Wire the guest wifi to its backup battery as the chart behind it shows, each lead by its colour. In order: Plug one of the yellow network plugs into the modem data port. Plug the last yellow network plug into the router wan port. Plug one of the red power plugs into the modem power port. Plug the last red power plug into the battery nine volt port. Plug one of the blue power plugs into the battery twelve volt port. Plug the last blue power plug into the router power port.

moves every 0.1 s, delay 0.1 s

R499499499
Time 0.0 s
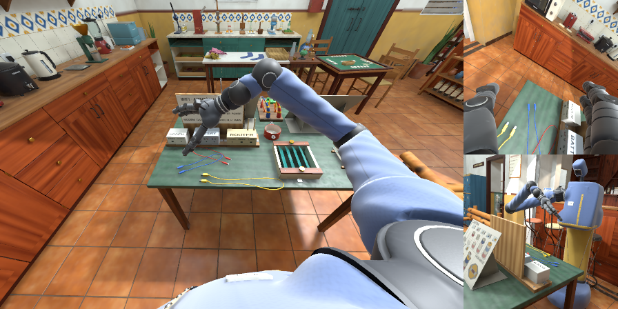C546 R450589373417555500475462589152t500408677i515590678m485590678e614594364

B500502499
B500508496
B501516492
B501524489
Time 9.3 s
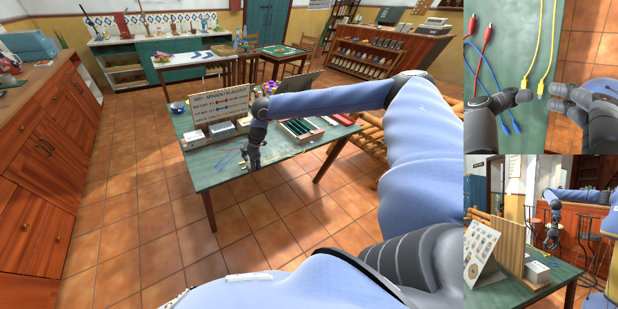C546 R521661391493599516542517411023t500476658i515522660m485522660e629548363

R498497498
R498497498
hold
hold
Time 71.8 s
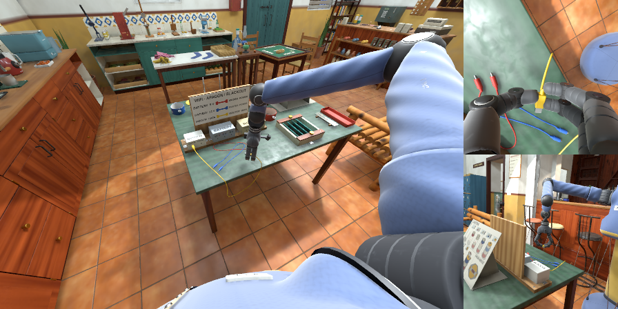C546 R528655406497600499473498404006t500485656i515513660m485514660e623527365

R530493538499518501500
R532497540499518501500e512506494
R532497540499518502500e508506496
R525498541499518502500e502507500
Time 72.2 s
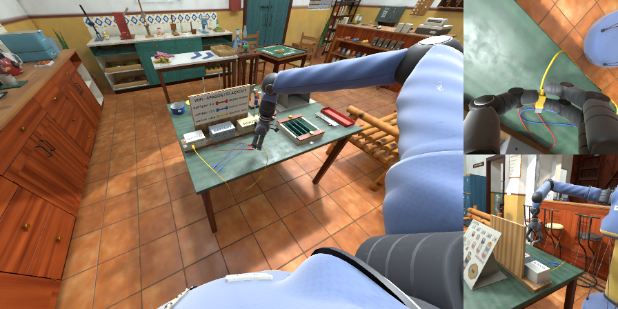C546 R542653424493600498448495415006t500485656i515513660m485514660e628529361

R517500542499518501500e491508507
R505501545499518501500e481509513
R495503546500517501500e472511518
R490505545500516501500e467512520
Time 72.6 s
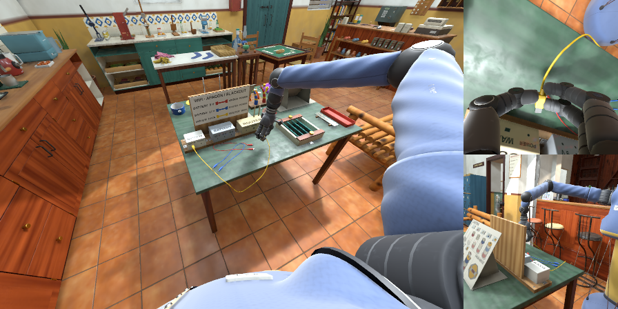C546 R548653443490599497427491433006t500485656i515513660m485514660e621532366

R489508541499514501500
R491512530500510500500
R493516519501506500500
R496514510
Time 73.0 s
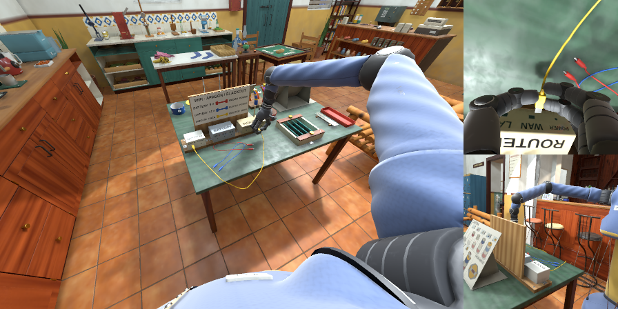C546 R545658459488599497416488447006t500486656i515513660m485514660e609538373

R497510504
R498504500
hold
hold
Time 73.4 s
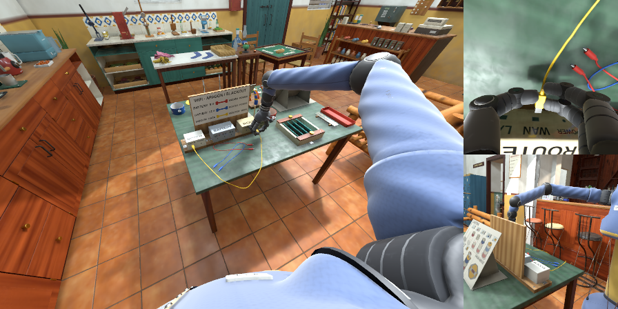C546 R544663461488599498415488448006t500486656i515513660m485514660e608540374

hold
hold
R499499502
R497500505500501500500
R496500506
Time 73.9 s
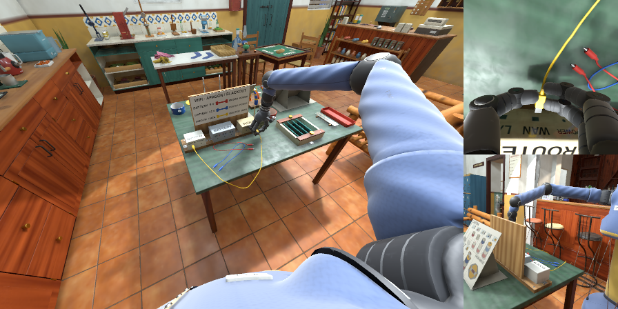C546 R544663462488599498415489448006t500486656i515513660m485514660e606540374

R496500506
R497499504
hold
hold
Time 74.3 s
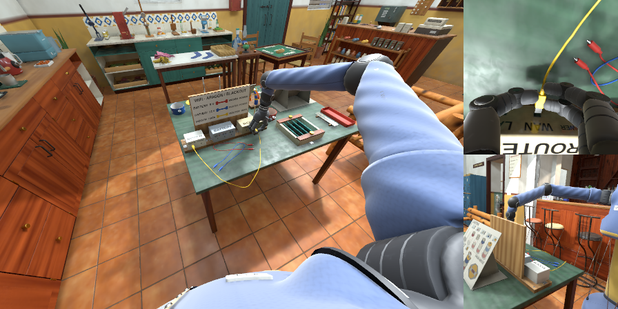C546 R542664465488599498415488449006t500486656i515513660m485514660e604541375

hold
hold
R499498500
R498497502
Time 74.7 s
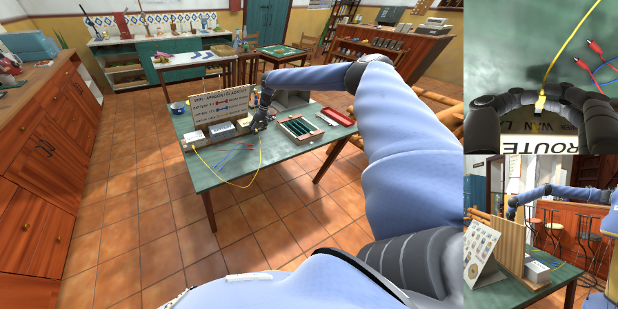C546 R542663465488599498415488449006t500486656i515513660m485514660e604541375

R497497503501500499500
R497498503
R497498503
R497498504
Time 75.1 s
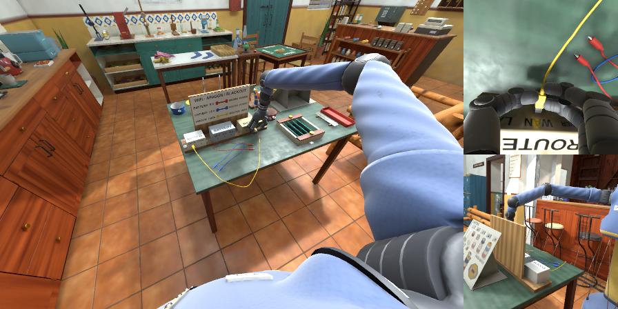C546 R542663466488599499415490449006t500486656i515513660m485514660e602541376

R497498503
hold
hold
hold
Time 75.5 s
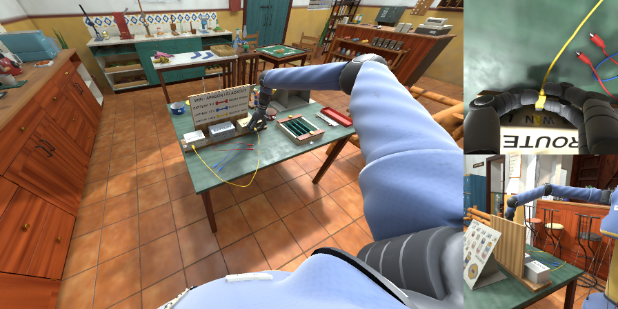C546 R541663468488599499415490449006t500486656i515513660m485514660e601541377

R498498501
R498498502500499500500
R497498504
R496498505500499500500
R496498506500499500500
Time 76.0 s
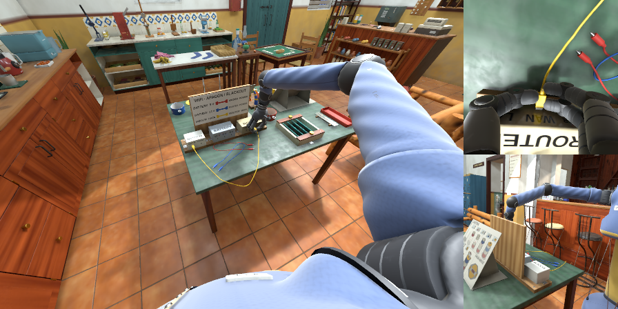C546 R541663469488599499415489448006t500486656i515513660m485515660e600542378

R495498507
R495498506
R495498508
R494498510
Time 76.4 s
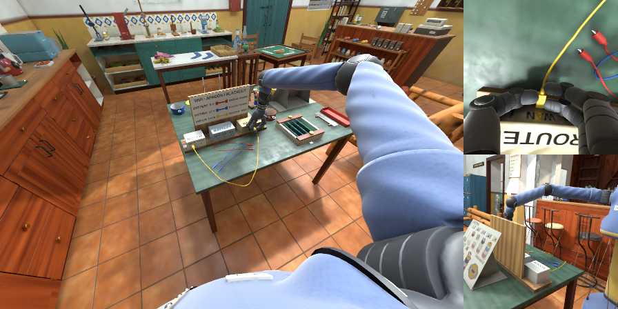C546 R540663470488599499416489447006t500486656i515514660m485515660e598542379

hold
R499499500
R499499499
hold
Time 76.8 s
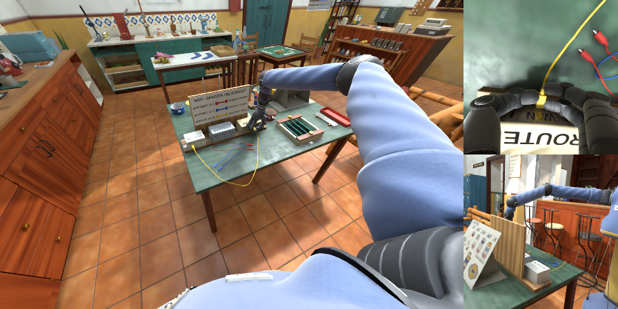C546 R541664470488599499416490447006t500486656i515514660m485515660e599542378

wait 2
R497498501
hold
R498497499
R498497498
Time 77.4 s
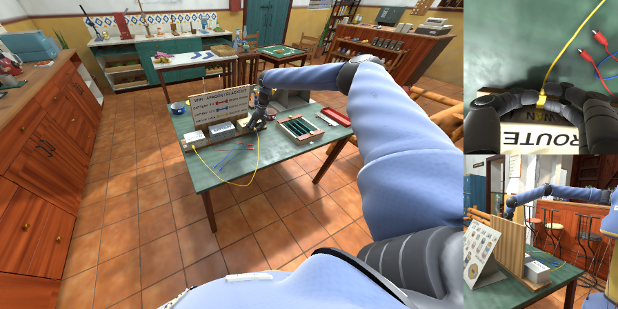C546 R541663469488599499416489447006t500486656i515514660m485515660e599542377

R499498497
hold
hold
Rt500515491i500485491m500483491
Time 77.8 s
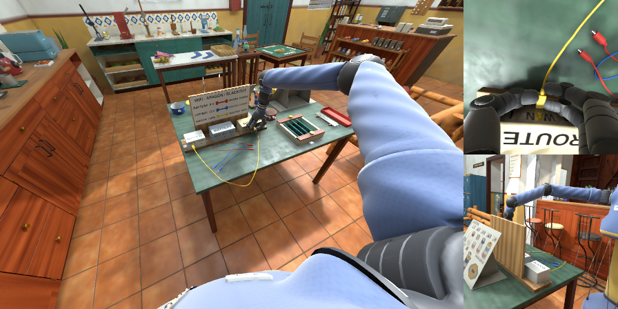C546 R541663469488599499416489448006t500486656i515514660m485515660e600542377

Rt500507496i500493495m500492495
Rt500496501i500503499m500502499
R499498498t500491502i500508500m500507500
Rt500491502i500508500m500508500
Rt500492502m500507500
Rt500498501m500502500
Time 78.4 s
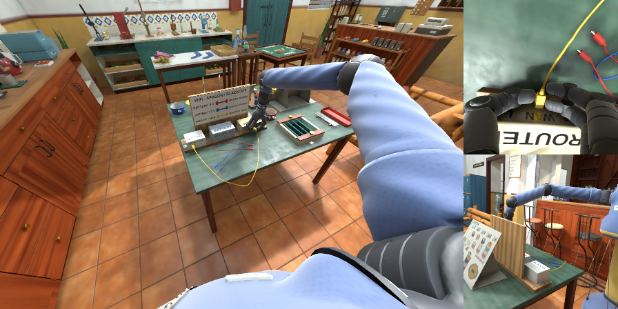C546 R541663469488599499416489447021t500477658i515521660m485521660e600541377

hold
Ri500500501
Ri500499500
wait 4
R500498498
hold
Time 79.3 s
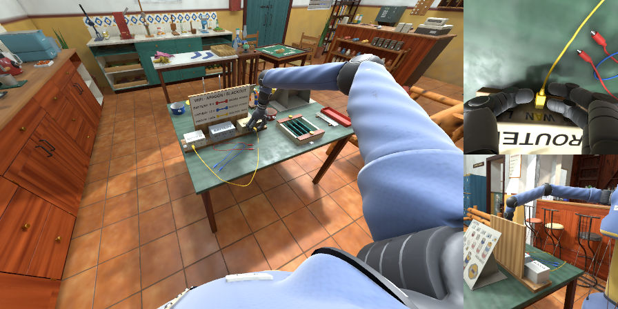C546 R541663469488599499416489447023t500476659i515522660m485522660e600542377

hold
hold
R500494498
R501488496
R502479492
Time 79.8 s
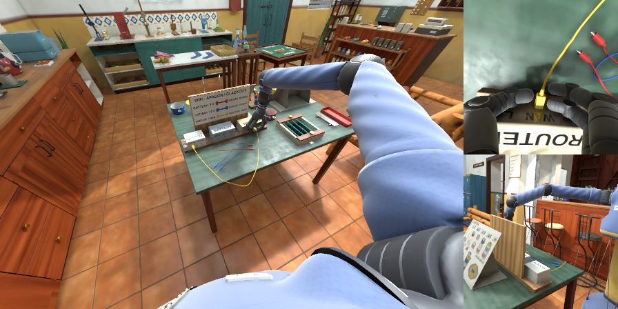C546 R541662468488599499416489447023t500476659i515522660m485522660e601540376

R503472489500502500500i500501500
R502474486498508499500
R499481485497515499500
R495491487496520498500
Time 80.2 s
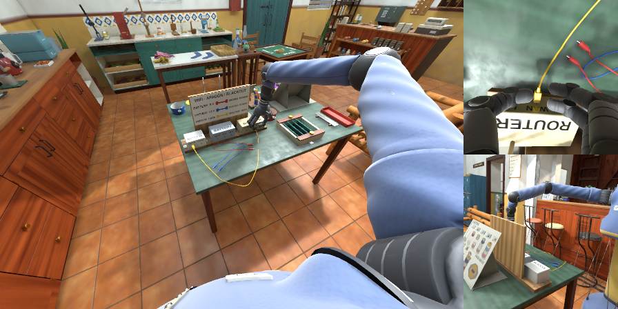C546 R542652464489599499411489455023t500476659i515522660m485522660e607536374

R493497490495524498500
R492500490495526497500e491504504
R492500490495527497500e489496504
R492499489495527497500e489497504
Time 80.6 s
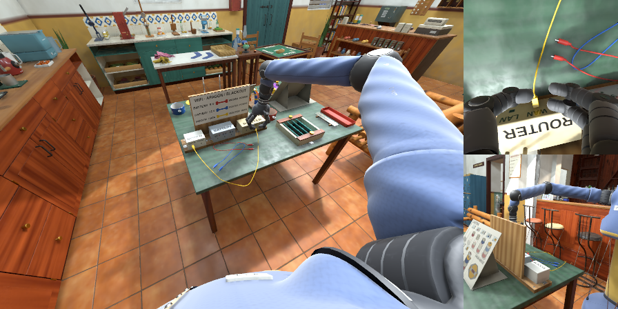C546 R539651459491599496401491491023t500476659i515523660m485522660e605536374

R492499489496527497500e489496504
R492501489496527496500e489497504
R492500490496527496500e490502504
R492500490496527496500e490503504
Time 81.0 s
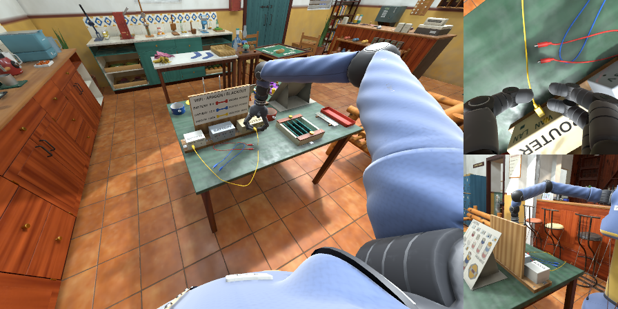C546 R536652455493600493406496533023t500476659i515523660m485522660e602534376

R492500490496527496500e488498504
R492500490497527496500e489499504
R492500490497527496500e488497504
R493500490497527495500e490498503
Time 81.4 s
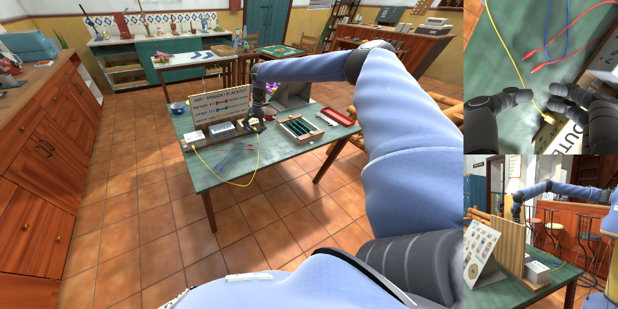C546 R533653451496599490427504568023t500476659i515523660m485522660e599532377

R492499490497527495500e490505504
R492500489497527495500e490499503
R492500490498526495500e490498503
R492500490498526495500e490505504
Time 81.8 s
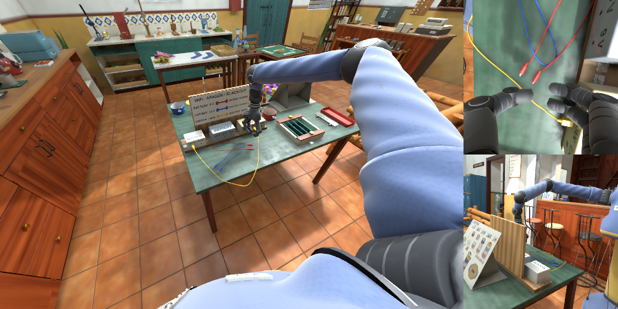C546 R530653447498599487462511592023t500476659i515523660m485522660e596531377

R493503490498525495500e492511504
R494509492499520496500
R496514494499514497500
R498515497499508498500
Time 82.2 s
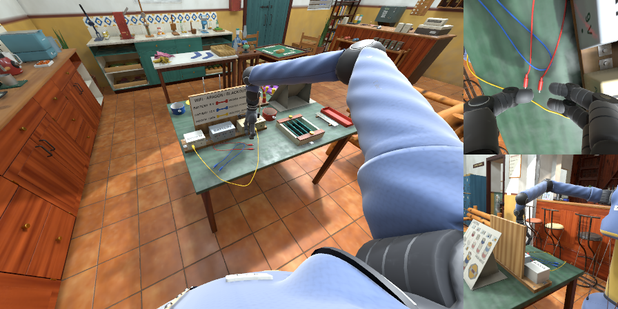C546 R527657444500599485495515599023t500476659i515523660m485522660e595535379

R498512498
R498506498
hold
hold
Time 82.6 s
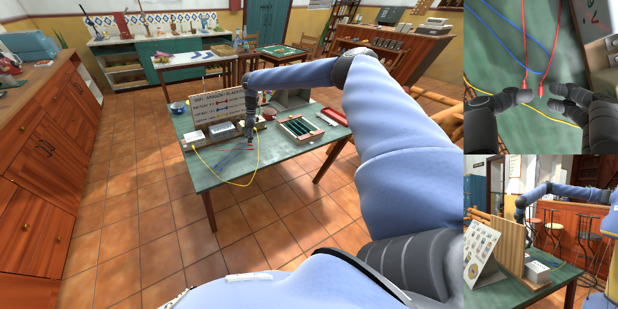C546 R527662443500599484500516599023t500476659i515523660m485522660e594538379

R500498499
R500499499
R501503498500504500500
R501507496500507500500
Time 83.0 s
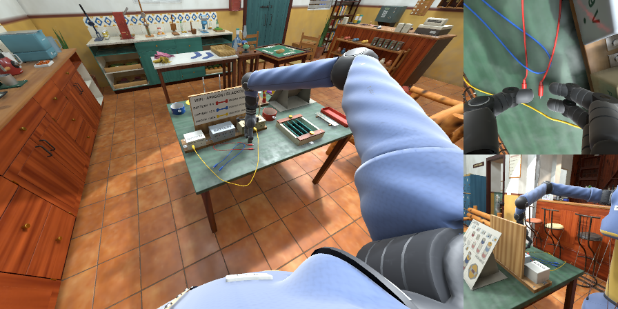C546 R527662443500599484502516599023t500476659i515523660m485522660e594538379

R502514496500509500500
R502519496501510500500e504514500
R501519498501507500500e502513501
R500514501
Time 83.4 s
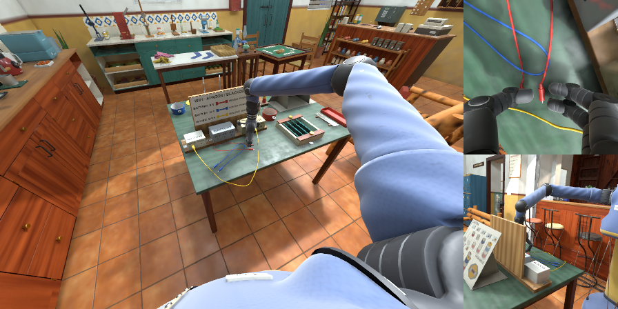C546 R528671442498599485515516598023t500476659i515523660m485522660e596544379

R500508504502501500500
R501501507504500500500
R502500507508500499500
R501500505511500498500
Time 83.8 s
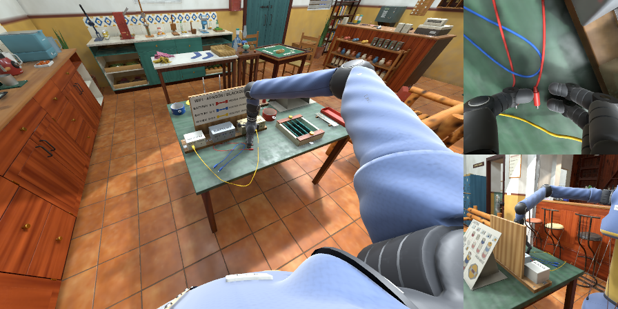C546 R529674445499600491515509598023t500476659i515522660m485522660e598545378

R500500503511500499500m500501501
R499499502508500499500
Rm500501500
R499499499502500500500
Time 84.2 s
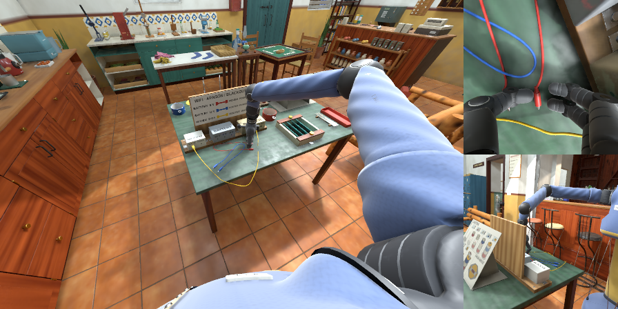C546 R529674447500600502515498599023t500476659i515522660m485523660e601545377

hold
Rt500499500
Rt500502500i500498500m500498500
Rt500505500i500495500m500495500
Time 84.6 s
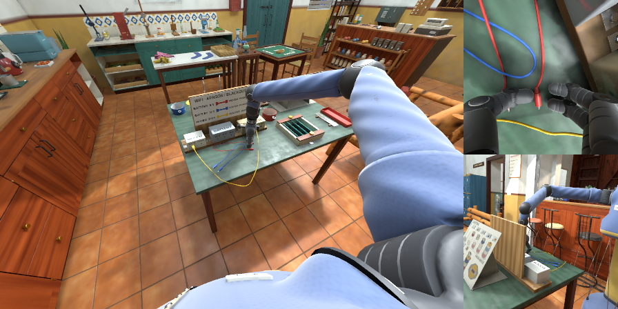C546 R529674447500600503515497599023t500477658i515522660m485523660e602545377

hold
Ri500495500m500495500
Rt500503500i500495500m500495500
Ri500495500m500495500
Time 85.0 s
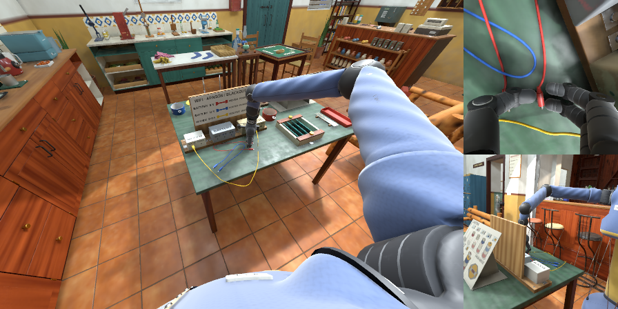C546 R529674447500600503515497599012t500482658i515516660m485517660e602545377

Rt500503500i500495500m500495500
Rt500503500i500495500m500495500
R499499499t500499500i500495500m500500499
Ri500495500m500501500
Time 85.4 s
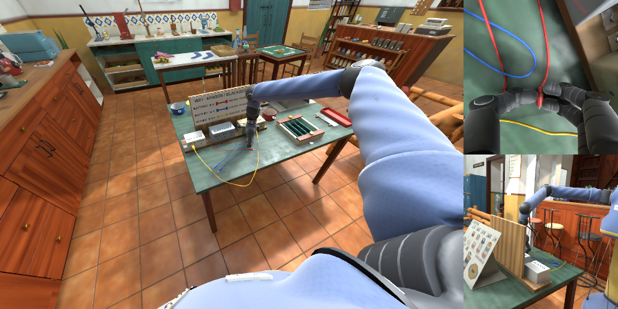C546 R529674447500600503515497599006t500483659i515511660m485513661e602545377

R499500499i500495500
Rt500499500i500495500
Ri500495500
Rt500502500i500498499m500498499
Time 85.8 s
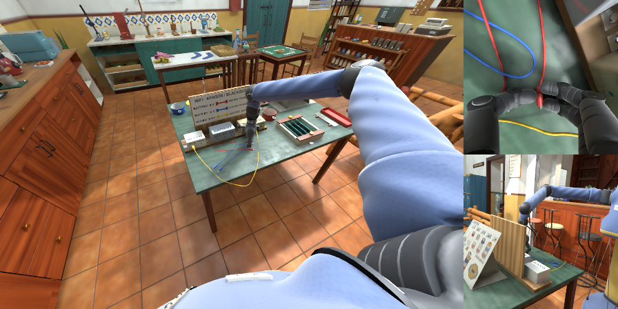C546 R529674447500600503515497599007t500481658i515507661m485514660e602545377

Rt500511495i500493495m500492496
Rt500518490i500488491m500486492
Rt500521487i500484489m500483490
Rt500519488i500484490
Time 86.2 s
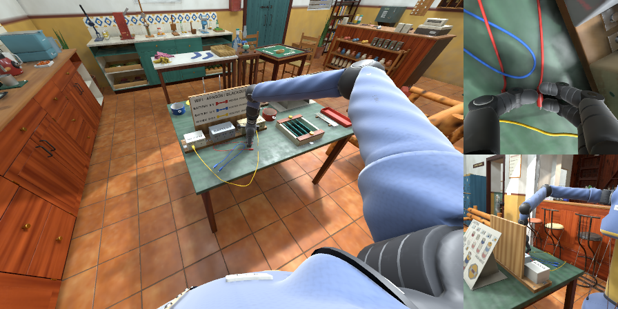C546 R529674447500600503515497599002t500485657i515506659m485513659e602545377

Rm500484491
hold
Rt500519488
Rm500484491
R500496499
R500493499
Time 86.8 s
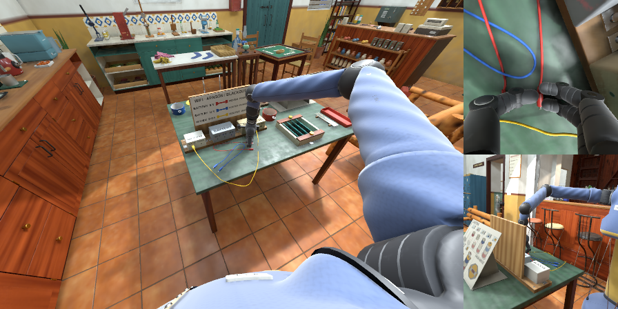C546 R529674447500600503515497599002t500485657i515507660m485512659e602545377

R499486499
R499481499
R500484499
R500492499
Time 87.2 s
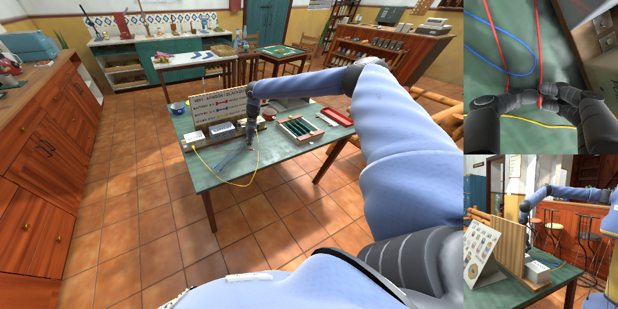C546 R529668447500600503515497599002t500485658i515507660m485512659e603542376

hold
R499499499
hold
hold
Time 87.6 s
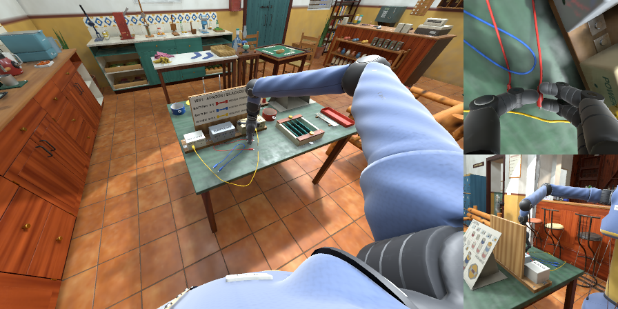C546 R529668447500600503515497599002t500485658i515507660m485512659e603542376

R498492496500496500500
R497485493499491500500
R495475488499484501500
R492467486499478502500e505480496
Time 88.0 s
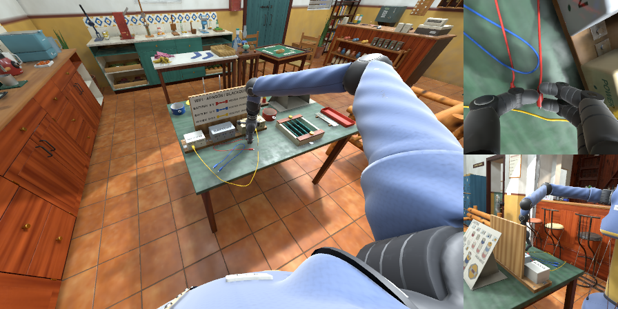C546 R528664445500600502506498600002t500485658i515507660m485512659e605538375

R484466486499475502500e499480498
R476470488499474502500e489483502
R468475491498473503500e482486505
R462478492499473503500e476487507
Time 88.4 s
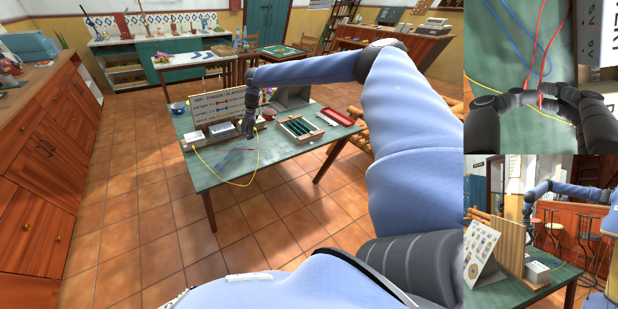C546 R520650440496600501468498595002t500485658i515506660m485512659e602529375

R459479493500473503500e474487507
R459480492500473503500e473489507
R459482491500472504500e475491506
R459486489500472504500e475494506
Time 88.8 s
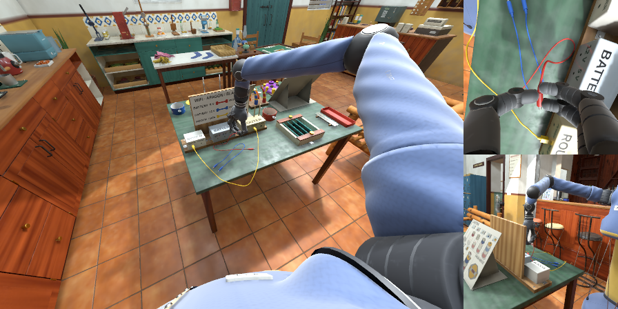C546 R502642437492600497432496573002t500485658i515506660m485512659e592522377

R460492486501474504500e477494505
R460496484501474504500
R460498482501474505500
R459500482502473505500t500520488i500483490m500483491
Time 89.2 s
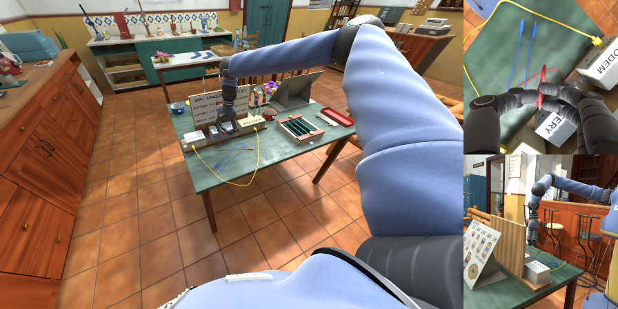C546 R484639432488599494409491539001t500485658i515507660m485512659e582520380

R459503483502473505500e475501505
R460508484502473505500e473502505
R462515487503474506500t500520487i500482489e474507505
R465521489503475506500
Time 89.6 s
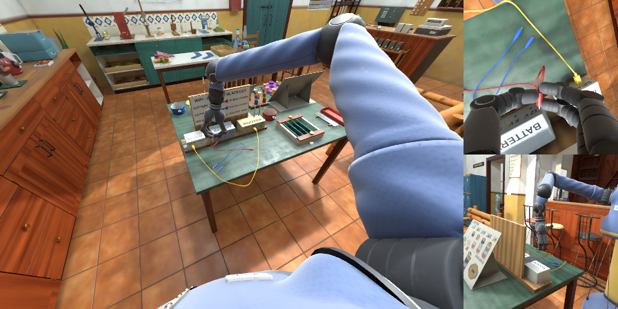C546 R467642425484598492401483499001t500485659i515507661m485511660e570520382

R472524493502479505500
R479525496502485504500
R488526500502492502500
R494526502
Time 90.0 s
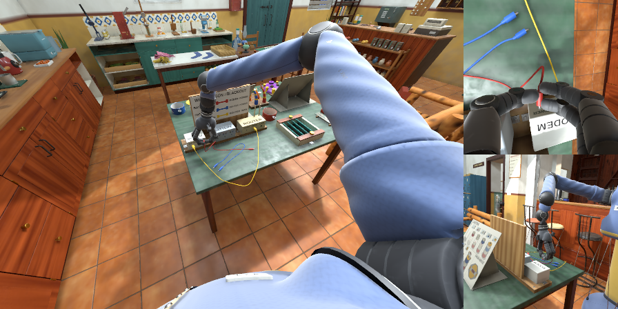C546 R455653423480597489407478471001t500485659i515507661m485511660e561526384

R498519503
R499512501e495510502
R499505500e496505501
Re499502500
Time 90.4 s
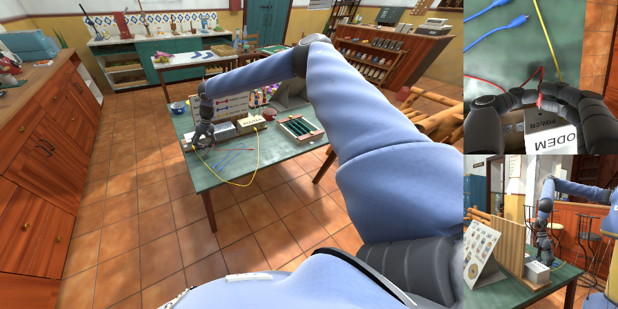C546 R454662424480598490407478470001t500485659i515507661m485511660e559531384

hold
hold
hold
hold
